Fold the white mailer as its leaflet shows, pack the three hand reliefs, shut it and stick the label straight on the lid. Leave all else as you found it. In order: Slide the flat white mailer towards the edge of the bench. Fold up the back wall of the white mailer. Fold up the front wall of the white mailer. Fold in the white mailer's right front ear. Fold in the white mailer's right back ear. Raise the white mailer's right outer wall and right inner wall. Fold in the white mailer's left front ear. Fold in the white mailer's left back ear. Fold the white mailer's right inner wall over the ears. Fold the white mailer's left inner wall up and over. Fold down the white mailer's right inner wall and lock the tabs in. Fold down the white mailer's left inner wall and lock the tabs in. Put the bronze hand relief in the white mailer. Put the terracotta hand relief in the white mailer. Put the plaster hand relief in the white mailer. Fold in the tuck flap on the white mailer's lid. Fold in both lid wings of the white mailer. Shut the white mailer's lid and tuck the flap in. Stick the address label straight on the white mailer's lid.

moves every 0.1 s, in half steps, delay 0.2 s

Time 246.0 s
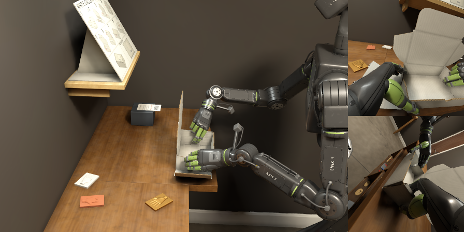C525 R530692604455590497492493401016t516529624i523559624m507561624r489544556l477541552e622655640 L533684552484565575599511511096t516513623i520406627m504394625r488393622l472395602e623672472

Li499500500
Rt499503499i501503501r501497510l501498508 L500498500i500499500
R500506498t500508498i500501500m500498499r501497509l502498507 L498498500i500498499m500502501
R500510498t501514496i500497499m499495498r500499505l501499503 Li500497499
R500516498t501516495i499494498m499494497r500501499l501501498 L496498501i500496499
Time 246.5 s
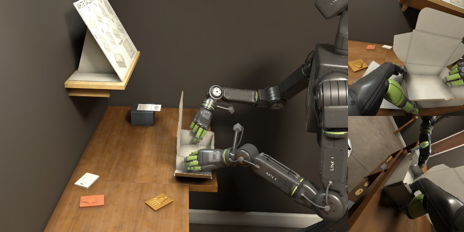C525 R529691604455589497492493401016t515530624i523560624m507560624r490541559l478540556e622655641 L533684552485565575599511511096t516513623i520407627m504394625r488393622l472395602e623672472

R500518498m500496499r500501498 L494498499
R501522496r500501498l501501498 L492500500m500501500
R501524496t501513496i500499500r500501498l500500498 L492500502
R502526498t501512496l500500498 L494500501
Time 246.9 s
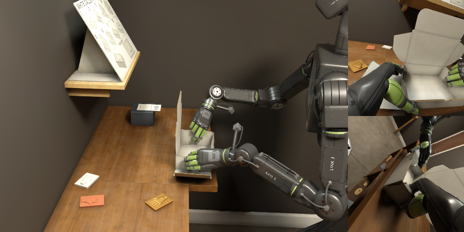C525 R529691604455589498492493401007t516534623i523556623m506556623r490542559l479540556e622655640 L532684552485565575599511511096t515513623i520405626m504394626r488393622l472395602e622672472

Rt501510497i500500501l500500498 L496502501
Rt500509498i500501501m500501500r500499499l500501498 L496506501
Rt500508498i500502500l500501498 L496508501t500499500
Rt500506499i500502500m500502501r500499499 Lm501500500
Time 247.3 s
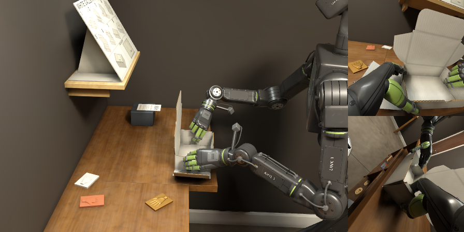C525 R529692604454589498492494401007t516534623i523556624m506555623r490545557l478541553e622655640 L532684552484564575599511511096t515513623i521405626m504395625r488393622l472395602e621672472

Rt500505499i500502501 Lt499499500
Rt500500501i501504502m500505502r500496510l501498508
Rm500504502r500496512 L498504502
Rr500496513
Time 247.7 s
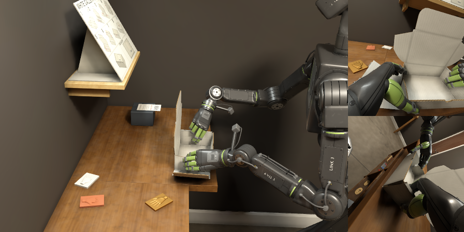C525 R529692603455589498492494401011t515532624i523558624m506557624r490544556l478541552e622655640 L531685552484564575599511511096t515512623i522404626m504394625r488393622l472395602e621672472

Rt500502500r500499511l500500502 Lt500501500
Rr500500511 Li498499500
Li497499500
hold
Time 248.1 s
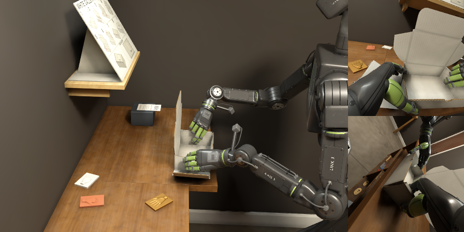C525 R529691604454589497492493401014t515532625i524561626m506561625r490539562l478539559e622655640 L532685552484564575599511511096t514512623i522404626m504393625r488393622l472395602e621672472

Rr500501509
Rr500502509 Lm501501501
Li497498499
Rr500503509
Rr499503510 Lm501502501
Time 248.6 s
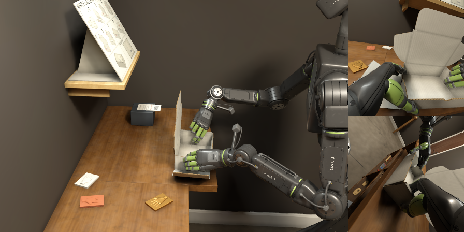C525 R529691604453588497492492401014t515533625i524561626m506561625r491539565l479539559e623655640 L532685552484564575599512511096t515513623i521403626m503393625r488393622l472395602e621672472

Li497497499
hold
Rr500503509 Lm502503500
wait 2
Rr499503509 Li498498499
Lm503504501
hold
Rr500503510
Li498498500
Li497499500m503504501
hold
Rr500503509
Lm503505500
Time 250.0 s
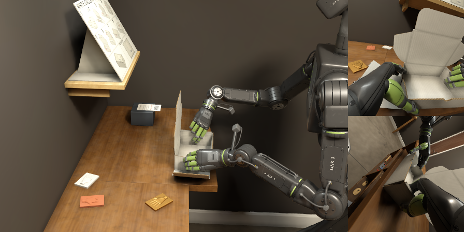C525 R529691604453588497492492401013t515533625i524561626m506561625r491540565l479539559e623655640 L531685552484564575599512511096t515513623i521404626m504393625r488393622l472395602e621672472

hold
hold
Rr499503510 Lm503505501
hold
Li497498499
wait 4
Lm503505502
hold
Li496499500
hold
Rr499502510
hold
Rt500499500
R498522492t500487500i500512500m500512500 Li496498499
R496514493503498495500t500481500i500517500m500518500 Li496497498
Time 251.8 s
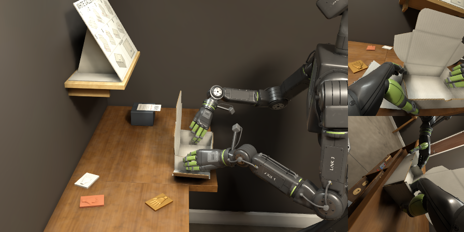C525 R529691604453588497491492401013t515533625i524561626m506561625r489540565l478539559e623655640 L531684552484564575599512512096t515513623i521405627m504394626r488393622l472395602e621672472

R494504493503498497500i500516500 Lm502504500
R497492495505500497500r500502507 Li496496499
R503480497507502496500r500502506
R512468499509504496500r501500503
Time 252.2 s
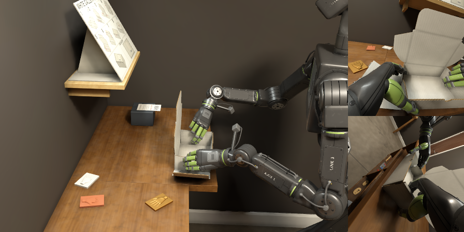C525 R529690604453588498492493401048t515516625i524578626m506578626r489541571l478539559e622655641 L531684552484564575599512512096t515513623i521405626m504394625r488393622l472395602e622673472

R516456501507508494500r501499494 Li496497499
R519452502500510492500r500499491
R519446502494518489500r500499494
R521442502487526486500r500500498
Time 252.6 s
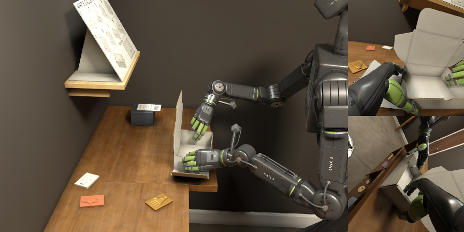C525 R531683604457590505487499401051t515514625i524579626m506579626r490541571l479539559e622652644 L531685552484564575599512512096t515513623i520404626m504393625r488393622l472395602e622673472

R518456500488522490500r500500498
R508482500493510495500
Li497497499m503505501
hold
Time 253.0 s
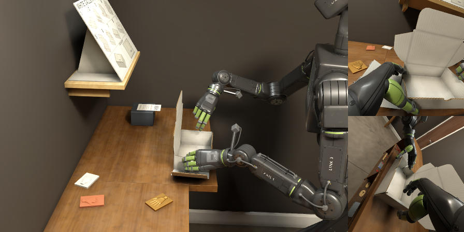C525 R535673605465594503472493404051t515514625i524579626m506579626r490541567l479539559e624651646 L531685552484564575599512511096t515513623i520404626m504393625r488393622l472395602e622672472

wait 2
Li497498499
R502500498
hold
Li497498500
Li497499500
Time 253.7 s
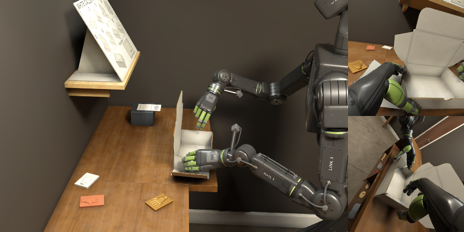C525 R535674605465594503472493404051t515514625i524579626m506579626r490541566l479539559e624651646 L531685552484564575599512512096t515513623i521404626m504393625r488393622l472395602e622672472

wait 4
Lm502505501
hold
hold
Li497498499
hold
hold
Lm502504502
hold
hold
Li497499500m502504501
hold
hold
Lm502504500
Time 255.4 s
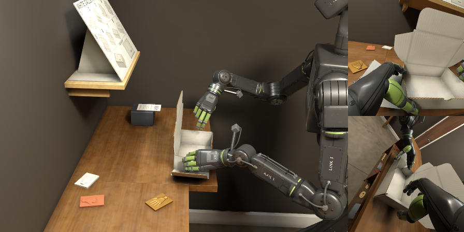C525 R535674605465594503472493404051t515514625i524579626m506579626r490541566l479539559e624651646 L531685552484564575599512512096t515513623i521405627m504394626r488393622l472395602e622672472

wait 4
Li497498499
hold
Li497497499
Lm501503500
hold
Li497498500
hold
hold
hold
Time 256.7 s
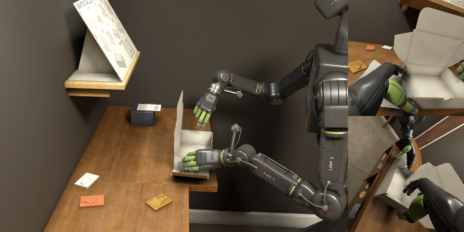C525 R535674605465594503472493404051t515514625i524579626m506579626r490541566l479539559e624651646 L531685552484564575599512511096t515513623i520405627m504394625r488393622l472395602e621672472

Li497497499
Li497498499
Li497496499
hold
Li497495499
hold
L503496497i497495498
L505486493i498494497
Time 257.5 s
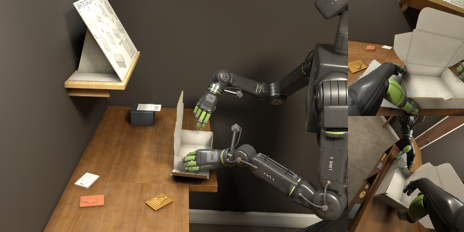C525 R535674605465594503472493404051t515514625i524579626m506579626r490541566l479539559e624651646 L531685553484564575599511511096t515513623i520404627m504393625r488393622l472395602e621672472

R502496498 L503474483i498493497m502505501
R501496496500500498500 L502462473i499497499
R496496491500502492500 L497450449i501499501m500499500
R490496484499504486500 L493442428i502499501m499497500
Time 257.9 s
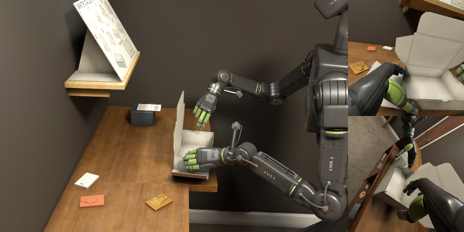C525 R535673604466594503472493404051t515514625i524579626m506579626r490541566l479539559e623651646 L531680549485565575599510511096t515513623i518398624m505397626r488393622l472395602e621672469

R485492477498506480500 L489442431490506500500i503496499
R482492473497506476500 L487446448478512501500i502497499e430458429
R480492472495508477500 L478446466455526501500e382442437
R482494471495508477500 L471448480433540502500e347432465
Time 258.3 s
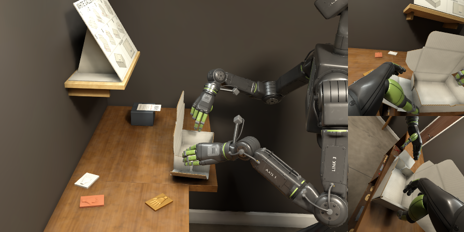C525 R532673600480598503467496406051t515514625i524579626m506579626r490541566l479539559e614649642 L529668535488571570599511506096t515513623i521397625m504394626r488393622l472395602e612664454

R484494473497508478500 L470452482424550506500e352436498
R486496474498506482500 L476462483424558510500e373436510
R491498477498506488500 L488484472444562514500
R494500481 L499512457470564514500
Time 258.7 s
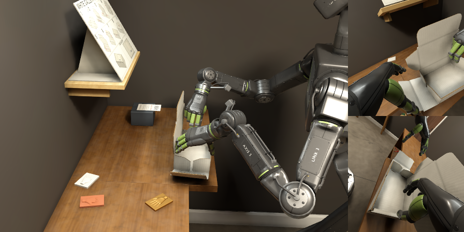C525 R529672593497600501462500408051t515514625i524579626m506579626r490541566l479539559e605645636 L523660528502597524593507465096t515513623i521397625m504394626r488393622l472395602e581650450

R498508482500504498500 L521550443488568513500
R499522484 L538584431499572513500
R499538488500502500500 L548582416505566513500
R498550490500502502500 L547548402506554511500e569422422
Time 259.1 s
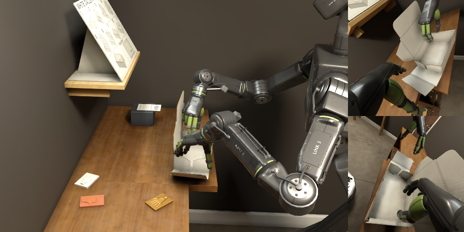C525 R528675589501600500459500409051t515514625i524579626m506579626r490541566l479539559e603646633 L527671516500600509562507422096t515513623i521397625m504394626r488393622l472395602e588639434

R498552492 L540516401506540509500e561426440
R501548494500502500500 L534502409508528507500e562462464
R501544496 L532500411507520505500e570504485
R502532498 L527500433504514501500e557524498
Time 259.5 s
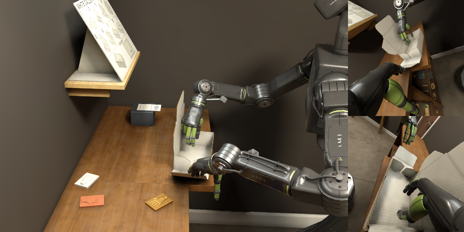C525 R527686587500600500457501409051t515514625i524579626m506579626r490541566l479539559e605649630 L535677495497599515534515407096t515513623i521397625m504394626r488393622l472395602e603625421

R502512500 L514500470
hold
hold
L502498502500500500500
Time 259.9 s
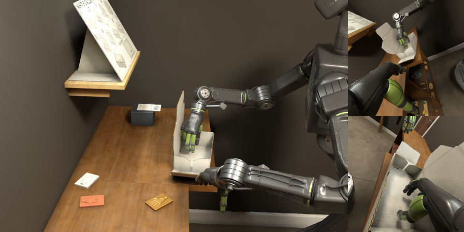C525 R527691587500600500457501410051t515514625i524579626m506579626r490541566l479539559e605651629 L538678486497598518528518406096t515513623i521397625m504394626r488393622l472395602e610628421

L504496501
hold
R504496501
hold
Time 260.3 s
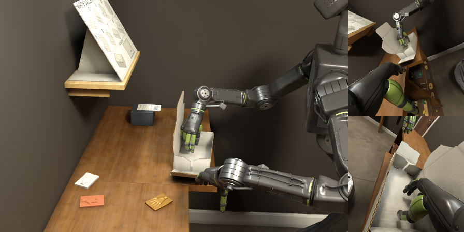C525 R527691587500600500457501410051t515514625i524579626m506579626r490541566l479539559e605651629 L538678486497598518528518406096t515513623i521397625m504394626r488393622l472395602e610628421

L502498502
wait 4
Lr500501500
Li501497499r500519501l501507503
Li502497499m501499499r501552487l503533507
Lr502561462l507559489
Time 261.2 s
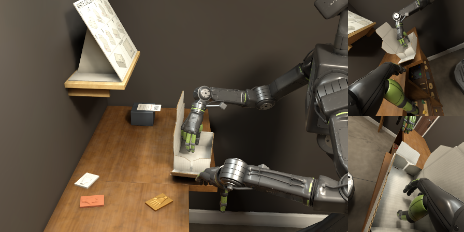C525 R527690587500600500457501410051t515514625i524579626m506579626r490541566l479539559e606651629 L538678486497598518528518406096t515513623i521397625m504394626r488394622l472395602e610628421

Lm502500500r502543447l506556461
Li501498499r501515459l502531454
Ll501505471
Lr500500495l501499489
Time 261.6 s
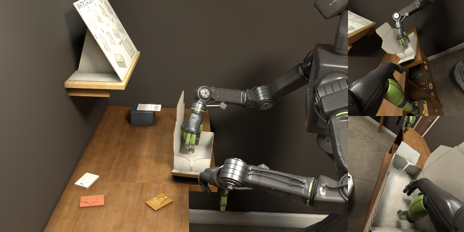C525 R527690587500600500457501410051t515514625i524579626m506579626r490541566l479539559e606651629 L538678486497598518528518406096t515513623i523396625m506394625r490460577l477462580e610628421

Lr500500498l500499497
Ll501500498
hold
Ll501500499
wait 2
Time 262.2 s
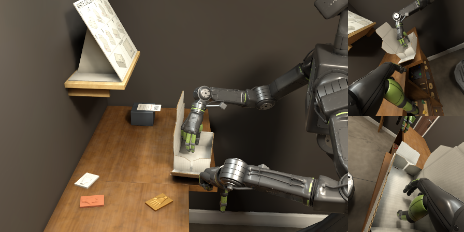C525 R527690587500600500457501410051t515514625i524579626m506579626r490541566l479539559e606651629 L538678486497598518528518406096t515513623i523398626m507394625r490460566l479461560e610628421

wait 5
R502502502498502502500 L488538509528502508500t500483502i500510500m500512500
R504508499498504502500 L471580518558506514500
R505512497500504500500 L469596527567506517500t500486501m500511500
R503514497 L471588537561504516500t500490500i501508499m500512500
R502516500500502500500 L477572548550504514500t500490500i501510500m500512500
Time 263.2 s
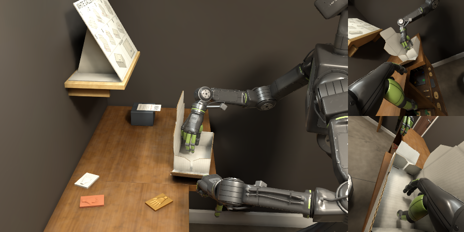C525 R527692586499600500456500410051t515514625i524579626m506579626r490541566l479539559e607652629 L534689489492589544523545414076t515498625i523408626m506405625r490460566l479461560e611648434

R502520502 L487546556531502510500t500495500i500511500m500512500
R502520502 L496524558513500505500t500497500i500505500m500505500
R504518501m500501500 L503510554505500503500t500498500i500504500m500504500
R503522503499500496500t500501500 L503498553500500500500
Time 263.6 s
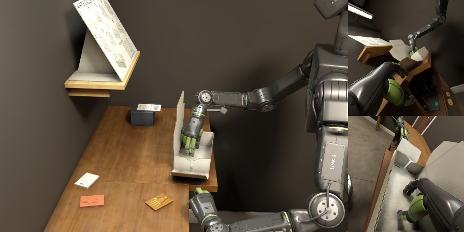C525 R527695586499600499455499411050t515514625i524579625m506579625r490541566l479539559e607653628 L529702501486569571516572433055t515489625i524419626m506419626r490460566l479461560e605662451

R503524503496500489500 L501470551491500498500t500497500
R501524506495500485500 L500444547483500495500i500502500m500502500
R503524505496500489500t500502500i500502500 L500432547476500495500t501492499i499505499m500505499r500499498l500499498e498470453
Rt500503500m500502501 L500428549470500494500t500498499i500502499m500502499r501500500l500500499e478458445
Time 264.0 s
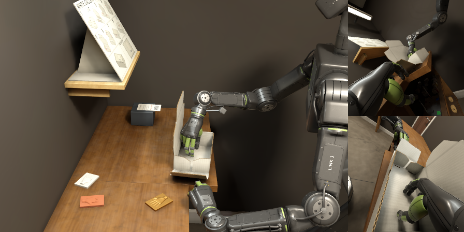C525 R527695586504600497455499411051t515513624i524578625m506578624r490541566l478539559e604651627 L529698513486571569516570431050t515486625i524421626m506421626r490460566l479461560e607662451

Ri500502500 L501430551461500492500t500501500i500499500m500499500r500500501l500500501e454448448
Rt500504500m500503502 L499432553459502490500l500500501
R505524505499500496500 L500442557461502492500
Rt500504500 L500456557465502491500i500499500m500499500
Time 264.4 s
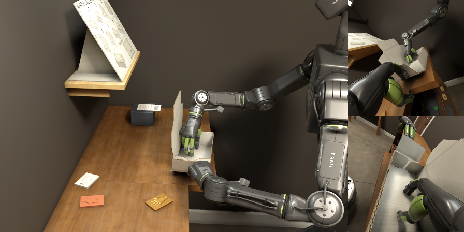C525 R527695586506600496454499411052t515512624i524579625m507578624r490541566l478539559e604651626 L530684523491587548519549415046t515484624i524423625m506423625r490460566l478461560e597651441

Rt500505500i500501500m499504503 L500466557468504493500
L497474556472506494500
R507524505t500506500 L496484556476508495500
Ri500499500 L495492554481512496500
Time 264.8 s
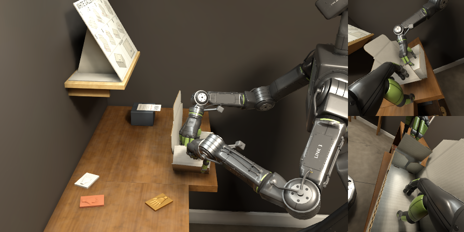C525 R527695586506600496455499411052t515512624i524580625m507578624r490541566l478539559e604651626 L530675534497597524518524405048t515485625i524423625m506422625r490460566l478461560e581646446

Rm499505503 L493500553485516497500i500498500
Rt500507500 L490508551488518501500
Rm499505503 L493514546493518506500
L496518540496516511500
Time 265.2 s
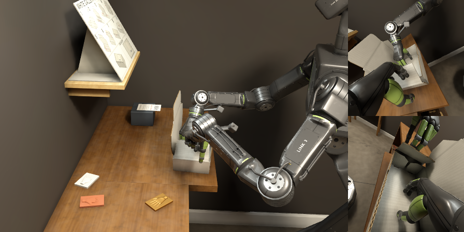C525 R527695586506600496455499411052t515513624i524579625m506578625r490541566l478539559e604651627 L528674544501599510509510401048t515485625i524423625m506422625r490460566l478461560e569647459

Rm499506503 L498524531499514516500
Rt500507499 L499526525502512520500i500498501
L501518512501506514500
Rt500507499
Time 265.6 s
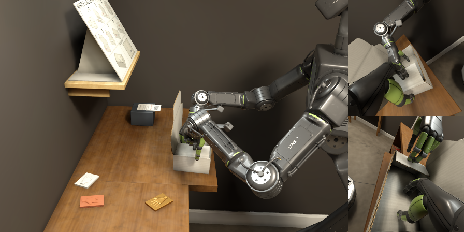C525 R527695586506600495455498411051t515513625i524579625m506579625r490541566l478539559e604651627 L527679552492599508496508400048t515485625i524422625m506422625r490460566l478461560e568649465

hold
Rt500504500m499507503
Rt500503500 L500502500501500504500t500494500i500505500m500505500
L498514500498500519500
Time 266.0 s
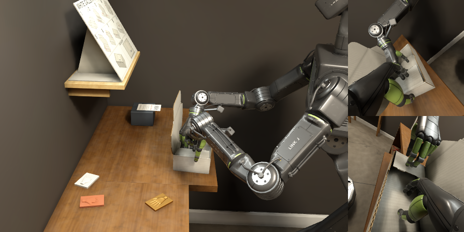C525 R527695586505600495455498411047t515517624i524579625m506578625r490541566l478539559e604651627 L527680553488599508494508400049t515485625i524420626m506422625r490460566l478461560e569649465

Rt500501501m499508503 L498528502496500529500i500506499m500505500
L498532500494500532500t500496499m500501500
Rt500500501 L498532498494500532500t501489498i499507499m500505499r500500498l501500498
Rt500499500 L498532498494500530500t501492498i499505499m500504499r500500497
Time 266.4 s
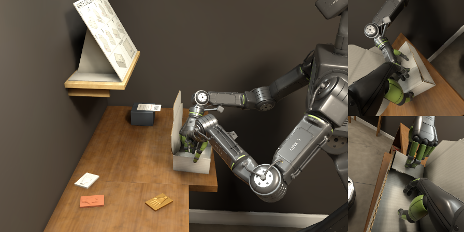C525 R527695586505600495455498411046t515518624i524579625m506578625r490541566l478539559e604651627 L527684553473596507493505400038t515480625i524426625m506427625r490460566l478461560e572651463

Rt500498500m499508503 L498532498493500526500t500495499m500503499l501500497
Rt500497500 L498532498492502522500t500495500i500503500m500502500r500500497
Rt500497500m500509503 L498530498492502518500t500495499i500503500r500500497l500500498
Rt500496500 L498518498t501494499i500505500m500503500r500500497l500500498
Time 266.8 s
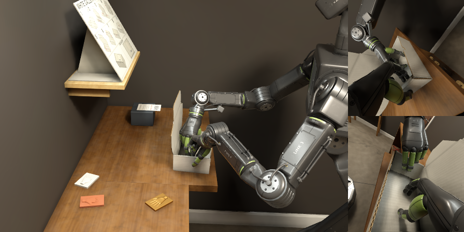C525 R527695586506600495455498411047t515517624i524579625m506578625r490541566l478539559e604651627 L526690553454589503492499400029t515474623i523430624m506431624r490460563l479461557e577654461

Rm500510503 Lt501496500r500500497l501499498
Rt500495501 Lt500499500i501502500m500501500r500499498l501499498
Rm499511503 Ll500499498
Rt500494501 Lt500497500i500503500m500501500r500499500l500500501
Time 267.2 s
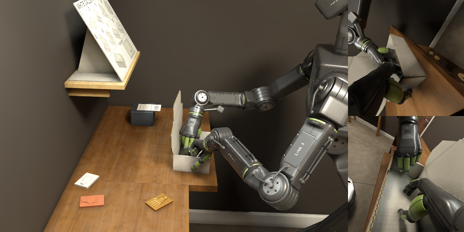C525 R527695586505600495455498411047t515517624i524579625m506578625r490541566l478539559e604651627 L526693552448586501491496400024t515471624i523432625m506433624r490460560l479460554e578655462

L498500498500502500500t501487497i499507499m500505499l500500501
Rt500493500m500512503 L498498498500504500500t502486496i499508498m500506498
L498498498500504500500t502485496i499510498m500507498l500500499
Rt500492500m500513503 L498498498500504500500t501485495i499511497m499508497r500499499
L497496497t501484495i499512497m499509497
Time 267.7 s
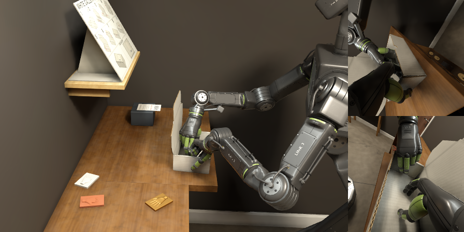C525 R527695586506600495455498411048t515516624i524579625m506578625r490541566l478539559e604651627 L525693552448586502489496401021t515469623i523432625m507434624r490459560l478459554e577655461

Rm499513503 L497496497498504500500t501482495i499513497m499509497
Rm499513503 L497494497t501482494i498514496m500510496
Rm499513503 L497494495500504500500t501481493m500510496r500500499l500499499
Rm499514503 L499494494
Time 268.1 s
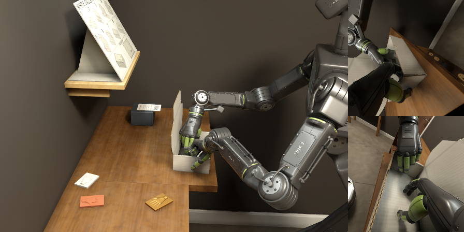C525 R527695586505600495455498411051t515514624i524579625m507578625r490541566l478539559e604651627 L525692552449586503486496401020t516468624i524432626m506435625r490458559l478460553e577654460

L499492494500502500500t500480492i498516495m499511495r500499499
Lt500479492i498517495m499513495
hold
L500492500500500502500t500479492i499515495m500512496r500500499l501500499
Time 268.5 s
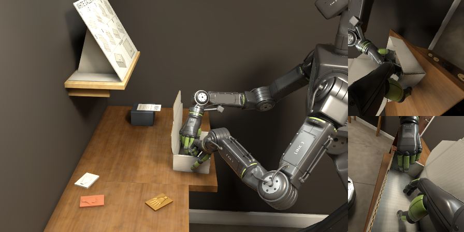C525 R527695586506600495455498411051t515513624i524579625m506578625r490541566l478539559e604651627 L525692551449586504484496401014t516465623i523435625m506437624r490458558l478459553e576653459

Rt500497501m499515503 Lt500477490i499515495
Lt500476490m500512495
Lt500475489i498514495r500500499
Rt499497500
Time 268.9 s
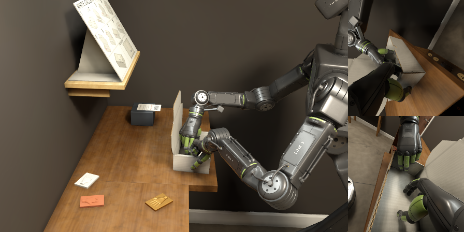C525 R527695586506600495455498411051t515513625i524579625m506579625r490541566l478539559e604651627 L525692551448586504484495401008t517464623i524440624m506441624r490457557l479459552e576653459

Lt500475489m499510496
Rt500502500i500498500m500501501 L500494502502500500500t499478491i498509497m499508497r499500499l500499499
Rt500509499i500496500m500495500r500500498l500500498 L500494502508500490500t497486495i498505499m499504499
Rt500514498i499494499m500492498r500500497l501500497 L498496500514500481500t496492497i499502500m499502499
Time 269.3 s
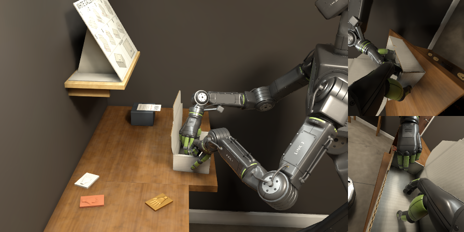C525 R526695586505600495455498411054t515512625i524579625m506583626r490541566l478539559e604651627 L525692551448586504484495401004t517462623i524443624m507443623r490457556l479459551e576653459

Rt500515498i499495499m500491499r500500497 L496500501513500483500t497494498i499501500m499501500
Rt500513499i500498500r500500497l501501497 L496506501510500490500
Rt500507500i500501501m500496501r500500497 L498514500
Rt500502500i500503500m500499501l500500498 L500520500502500498500i500502499
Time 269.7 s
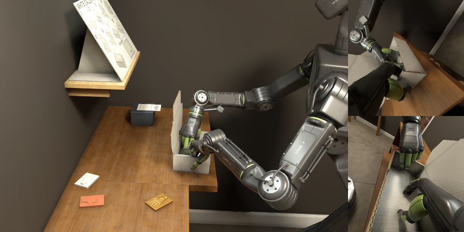C525 R526695586506600496454499411043t515518624i523573625m506578624r490540563l479539557e604651626 L525692551458590512484505401006t515464624i523443624m506443624r489456555l478458551e576651457

Rt500499500i500503500m500500501r500500497l500500498 L500526498
Rt500498500i501504500m500501501r500501498 L500530498t498492498i500501500m501500500
Rt500497500r500501500l500500501 L500530498t501492497
Rt500497501m500502501r500501502 L500530498
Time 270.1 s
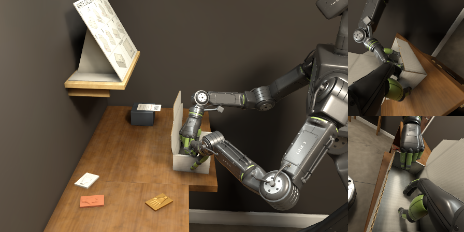C525 R527695586506600496454499411041t515520623i523576625m506576624r490540560l479540554e604651626 L525692551458589514484508402007t515466624i523445624m506444624r489456555l478458550e576652457

Rt500496501i500502500r500500503l500500503 Lt501492498
Li500499500
Rr500499502l501499502
Rr500500502 L500530498t501494498i500498500m500499500r501502502l500501501
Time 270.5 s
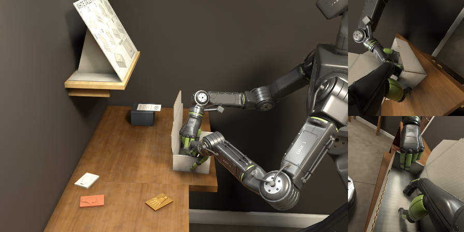C525 R527696586506600496454499411042t514520623i524577625m506576624r490541562l478540556e604651626 L525693551457589514484508402007t515466624i523445624m507444624r489456555l478458550e576652457

Rt501495501r500500502l500500501 L500534498t501498500i501496501m500496501r501504505l501502505
Rm500503502l500500501 L501536496t500502500i501494501m500495501r501503511l502503506
L501536496m500495501l501502505
Lt500501500r500500512
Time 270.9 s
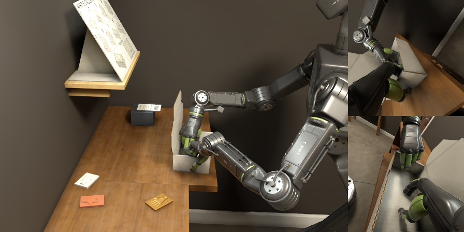C525 R527695586506600496454499411043t514520623i523578625m506576624r490541564l479539558e604651626 L525693552456589515484509402013t515468624i524440625m507440625r490459556l479460554e577652457

Rl500500501 Lr499500511l500500502
Rr500500501 Lr499500510
L501540496494500493500r499499510l500500502
Lr500499511
